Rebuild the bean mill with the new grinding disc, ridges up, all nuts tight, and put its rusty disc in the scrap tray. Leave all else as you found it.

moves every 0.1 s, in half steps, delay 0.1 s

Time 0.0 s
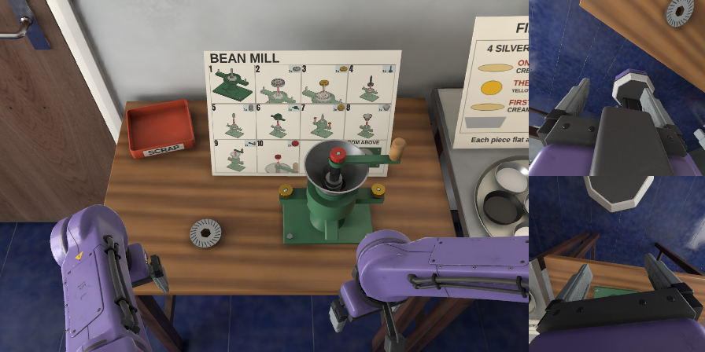C557 R535706315500600500405500468094e600605287 L438693320500600500595500532094e473607250

hold
R505486504e517502506
R512464512e542508518
R526432530e577520533
R545406550e606536547
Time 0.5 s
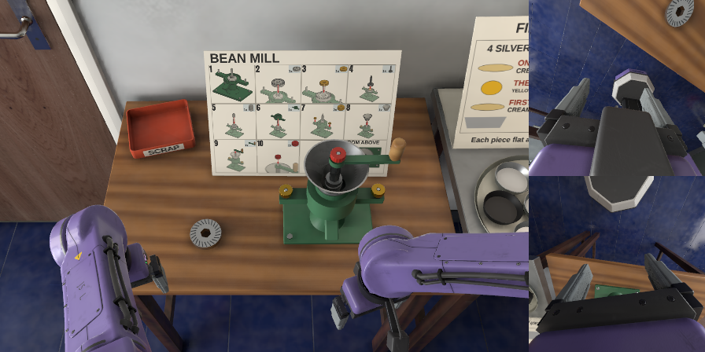C557 R537700316500600500405500467094e606606289 L438693320500600500595500532094e473607250

R562392570e620552555
R575388585e615566557
R580392592e600574555
R585396596e577566544
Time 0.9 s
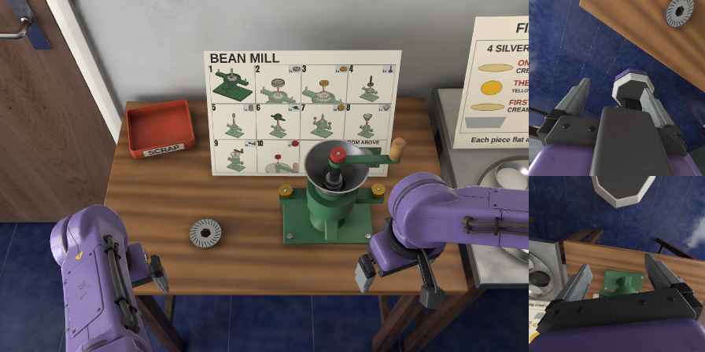C557 R548682329499600500406499467094e626616299 L438693320500600500595500532094e473607250

R586402599e553544523
R586408597501502498500e530522508
R576422586e513508500
R561438567e504502497
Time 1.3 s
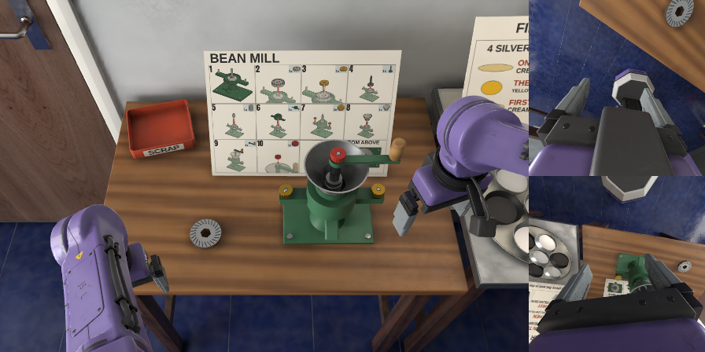C557 R562666345499600500405499468094e633622301 L438693320500600500595500532094e473607250

R539462543e498498499
R520480523e497498501
hold
hold
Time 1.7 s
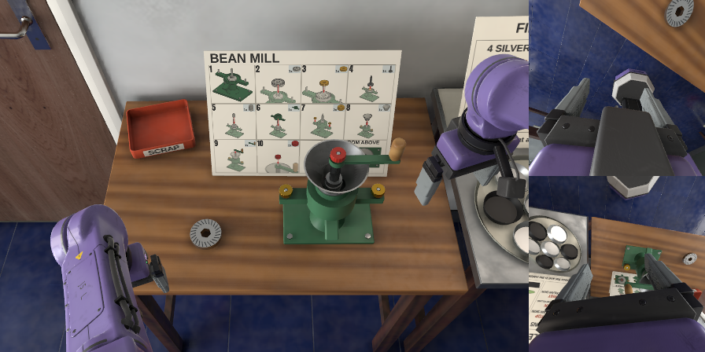C557 R567661351500600500405500468094e633622301 L438693320500600500595500532094e473607250

hold
hold
L510502498499500497500
L527504495495502493500e482502496
L551504491486504487500e462504491
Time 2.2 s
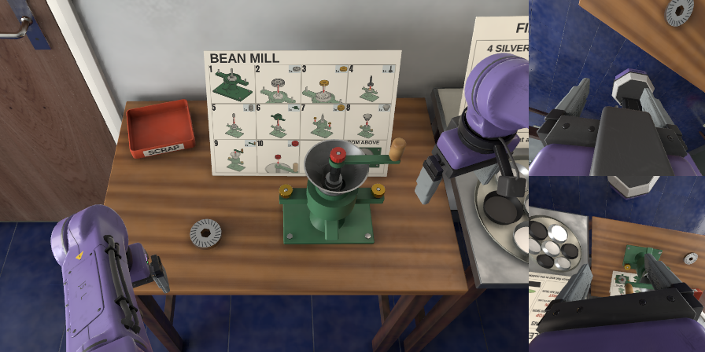C557 R567661351500600500405500468094e633622301 L440694320501600499595499532094e472607250

L572500488482506482500e438508486
L586488483477508482500e423514481
L587468480478510485500e408520474
L577444479483512490500e400528468
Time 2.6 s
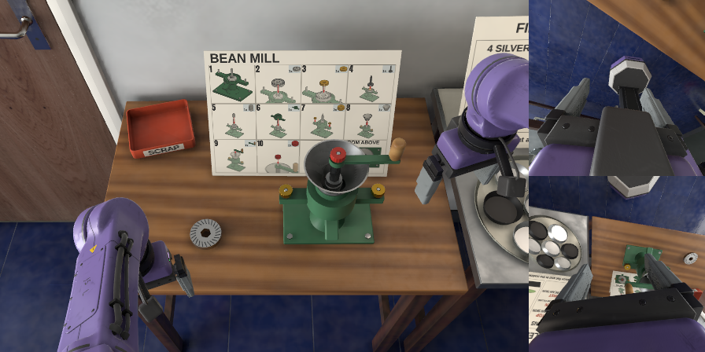C557 R567661351500600500405500468094e633622301 L453692317510599487596494528094e461608247

L556422480492510498500e396536463
L530406483502506505500e396542459
L502396486510500511500e403546458
L481394489517494515500e413548458
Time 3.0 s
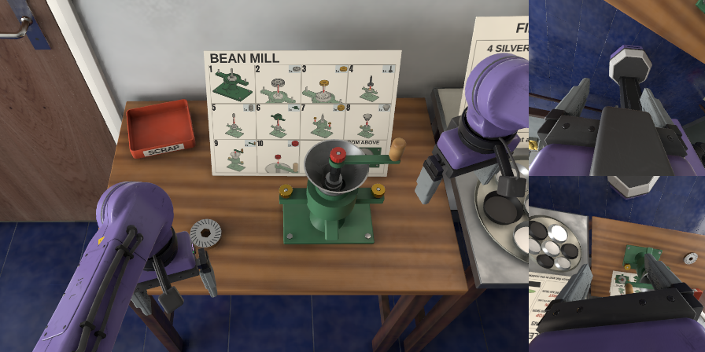C557 R567661351500600500405500468094e633622301 L460678314508599485597495524094e444614240

L467402491522488515500e430546462
L461418493523486513500e445540467
L468440493518488509500e463530476
L478464496511492505500e477518487
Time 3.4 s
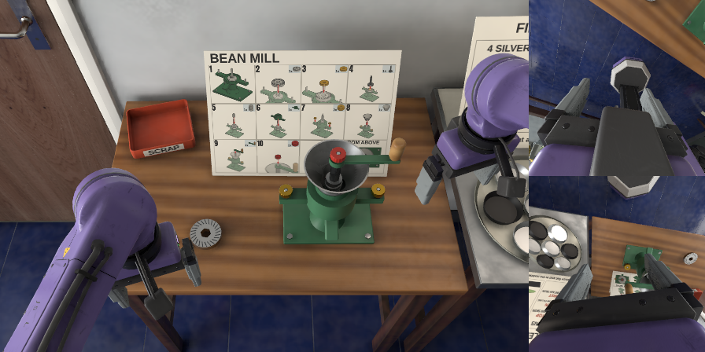C557 R567661351500600500405500468094e633622301 L455663313501600498595500530094e433621234

hold
hold
hold
B501500499
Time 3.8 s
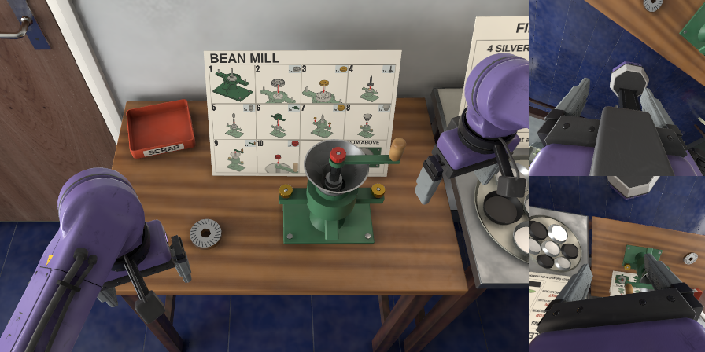C557 R567661351500600500405500468094e633622301 L453661313500600500595500532094e432622233

B508500495
B521500488
L500502504 B536499480
R499506511 B549499472
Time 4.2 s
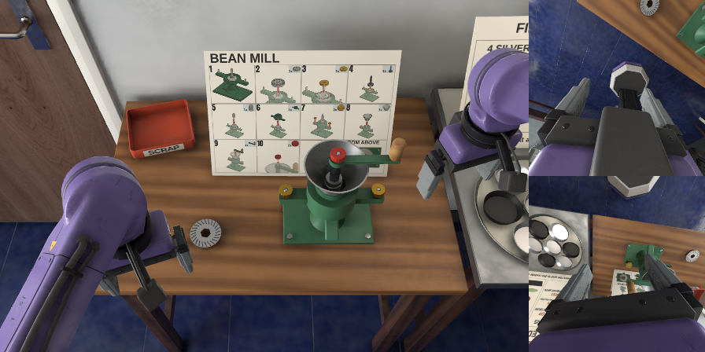C557 R569660356500600501404500471094e633622306 L454660322500600501596500529094e430622244

L501506512 B557498468
L501502507 B560498467
B557498468
B551499472
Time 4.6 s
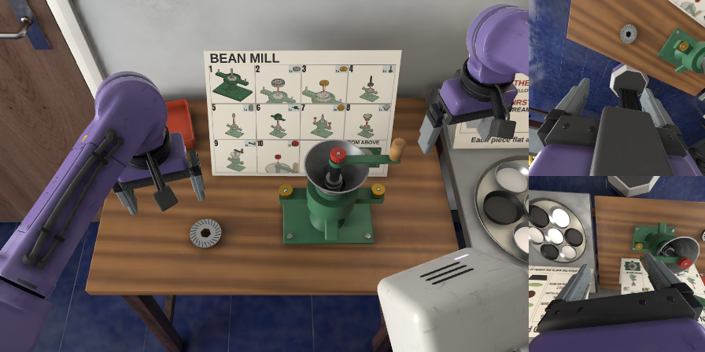C557 R575661379500600500402500480094e634622321 L457661355500600500598500520094e425622279

B541499478
B528500485
R500496494500500500500 L500498492
L499496489
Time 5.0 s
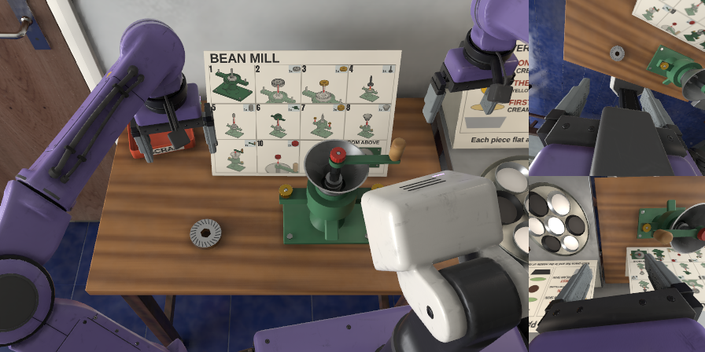C557 R578662390500600500401500485094e635622328 L459662372500600499599500515094e424622296

R499494489
hold
hold
hold
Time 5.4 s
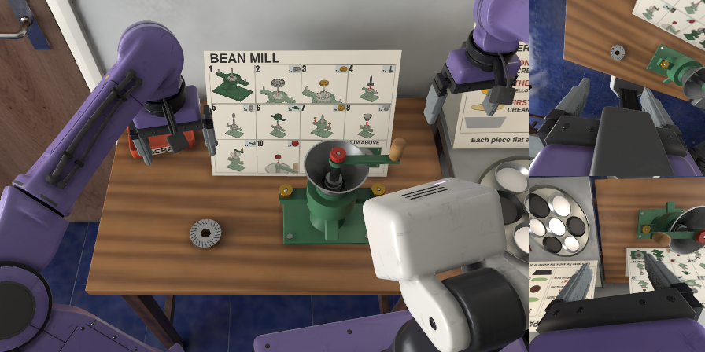C557 R578661388500600500401500485094e634622328 L459661370500600500599500515094e424622295

hold
L501498496
hold
hold
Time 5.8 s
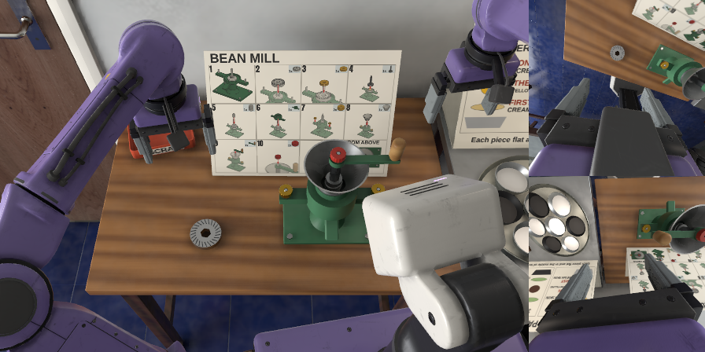C557 R578661388500600500401500485094e634622328 L459661370500600500599500515094e424622296

hold
E495501
E482505
E470507
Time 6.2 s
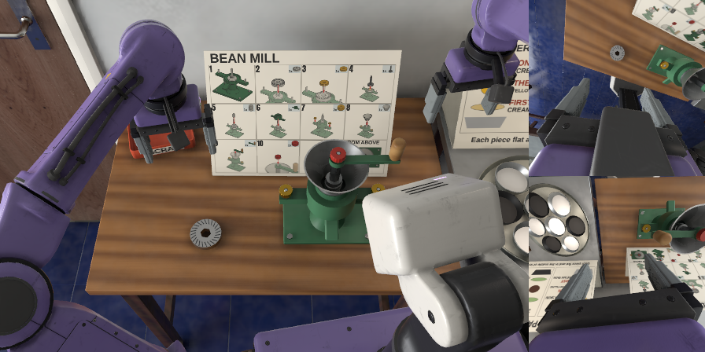C557 R578661388500600500401500485094e634622328 L459661370500600500599500515094e424622296

E472507
hold
hold
hold
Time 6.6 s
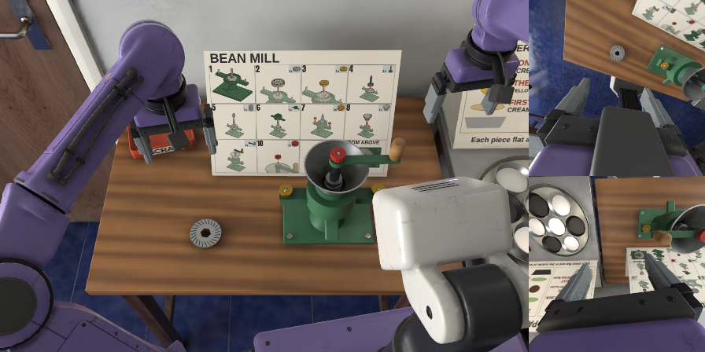C557 R578661388500600500401500485094e634622328 L459661370500600500599500515094e424622296

hold
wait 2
R485498492497538520500e521516497 L518488503500534500500
R468498485492578537486e545536497 L538478504500570500500
R457506477483608554500e565560498 L558474507500604500500
